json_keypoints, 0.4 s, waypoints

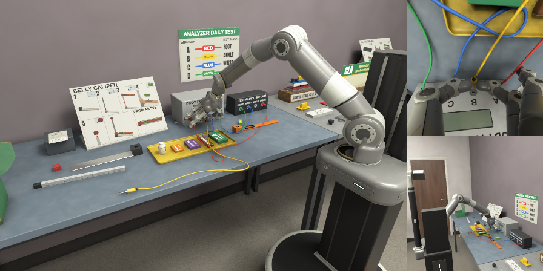R 283 -722 45, 9 -47 -88, 99 0 10, 6, tips 0 -18 159, 30 95 176, 0 11 161, -30 99 175. Base. Camera 933 467 604, -43 -79 -43, -88 48 -1
{"arm": {"points": [272.3, -665.6, 150.6, 270.4, -722.2, 44.0, 295.9, -722.2, 46.6], "thumb": [0.0, -17.7, 158.8], "index": [30.3, 95.1, 175.8], "middle": [0.0, 11.3, 160.6], "ring": [-30.3, 98.9, 175.1]}, "base": [0.0, 0.0, 0.000]}

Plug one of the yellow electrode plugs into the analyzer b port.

{"arm": {"points": [271.0, -676.3, 150.6, 271.5, -732.9, 44.3, 292.2, -732.9, 46.4], "thumb": [0.0, -2.7, 149.2], "index": [30.3, 94.9, 175.9], "middle": [0.0, -12.3, 145.2], "ring": [-30.3, 98.8, 175.2]}}
